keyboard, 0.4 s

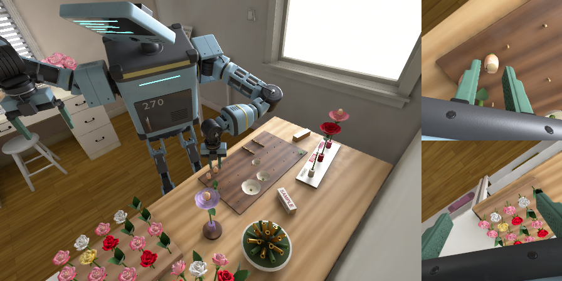R -531 348 533, 0 100 0, 93 0 37, 110. L -43 720 696, 0 100 -1, 100 0 -5, 30. Base. Camera 780, -6 63 77, 100 9 0

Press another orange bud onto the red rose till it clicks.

L> a1 f10
